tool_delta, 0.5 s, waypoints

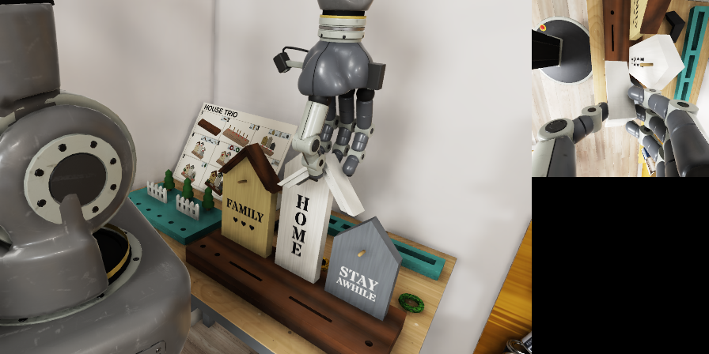R 107 164 487, 6 99 9, 65 -11 76, 30, tips 0 -27 175, 30 20 178, 0 27 179, -30 20 177. Base. Camera 492, 3 38 93, 100 -8 0

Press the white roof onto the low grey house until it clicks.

R432557492482503508485t500522491i500485494m500481493r500490497 B500500500
